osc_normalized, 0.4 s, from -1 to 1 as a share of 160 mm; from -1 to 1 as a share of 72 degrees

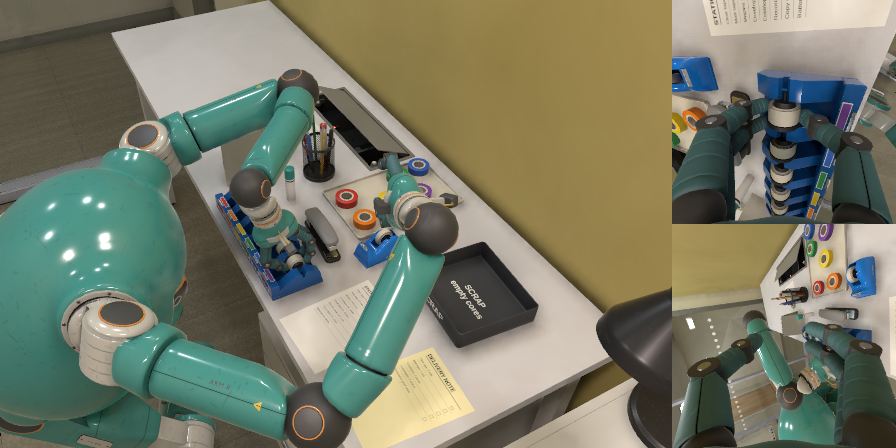R 540 -21 312, -10 91 -40, 2 -40 -92, 47, tips 0 -33 146, 12 32 147, -12 32 147. L 379 70 54, 29 13 -95, -88 -34 -32, 31, tips 0 24 145, 12 -23 147, -12 -25 147. Base. Camera 370 -838 985, 8 73 -68, 99 -11 0

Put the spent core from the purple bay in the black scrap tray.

[0.000, 0.000, 0.000, 0.000, 0.000, 0.000, 0.24, 0.000, 0.000, 0.000, 0.000, 0.000, 0.000, 0.000, 0.000, 0.000, 0.042, -0.006, 0.269, -0.045, -0.004, 0.094, 0.75, 0.000, 0.000, 0.000, 0.000, 0.000, 0.000, 0.000, 0.000, 0.000, 0.000, 0.000, 0.000]
